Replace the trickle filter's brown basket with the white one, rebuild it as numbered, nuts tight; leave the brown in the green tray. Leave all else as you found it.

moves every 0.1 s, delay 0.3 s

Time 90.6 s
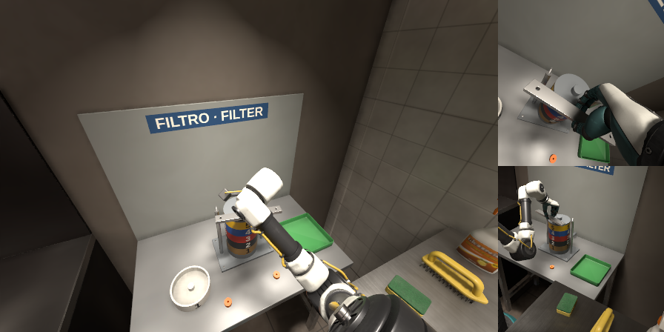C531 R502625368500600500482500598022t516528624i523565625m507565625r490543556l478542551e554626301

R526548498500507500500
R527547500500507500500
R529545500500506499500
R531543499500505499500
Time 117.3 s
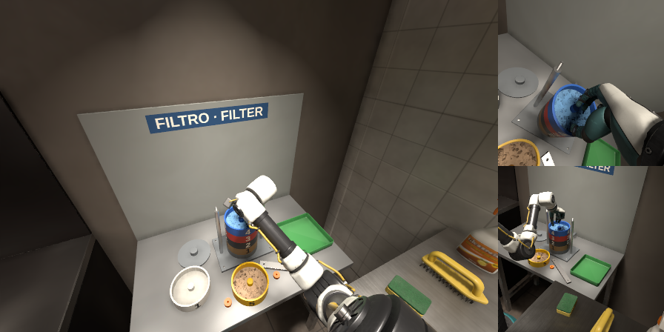C531 R493638387500600499454500589036t515521624i524572626m507572626r490540566l478539559e544625306

R499503501
hold
hold
hold
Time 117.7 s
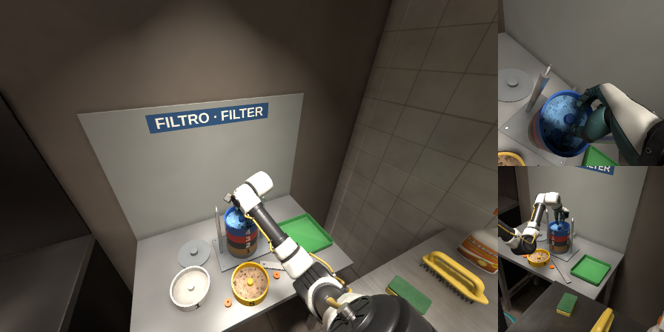C531 R491640392500600500452500588036t515521624i524572626m507572626r490540566l478539559e541624308

hold
hold
hold
R500498498
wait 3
R500507498
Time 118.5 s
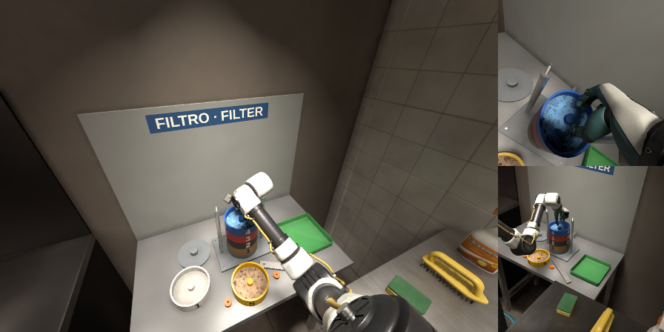C531 R491640392500600500452500588036t515521624i524572626m507572626r490540566l478539559e541624308

R500516497
R500520497
R499518497t500506500i500493500m500494500
R499511498t500512500i500487500m500487500
